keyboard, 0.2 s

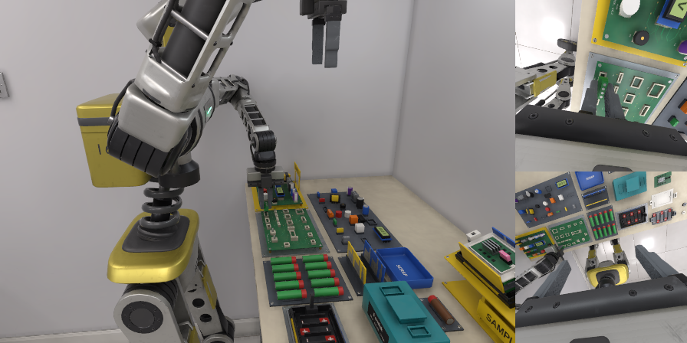R 123 26 660, 0 100 0, 3 0 -100, 110. L 14 473 954, 0 100 0, 100 0 8, 13. Base. Camera 523, -1 35 94, 100 3 0

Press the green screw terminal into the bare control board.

L> a1 x13
